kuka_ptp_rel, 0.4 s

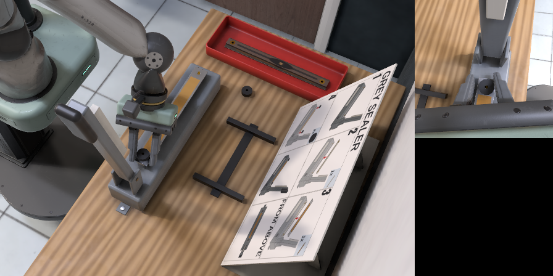R joints 40 13 45 117 -51 59 -71, 483 -117 94, 13 -53 -84, -97 -24 0, 32. Torso joints 347. Camera 839 -513 1097, -23 43 -87, 88 47 0

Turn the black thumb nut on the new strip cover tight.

PTP_REL {A1 -1.83, A2 -1.18, A3 0.88, A4 1.42, A5 1.16, A6 0.85, A7 2.13}
GRIP(31.6)
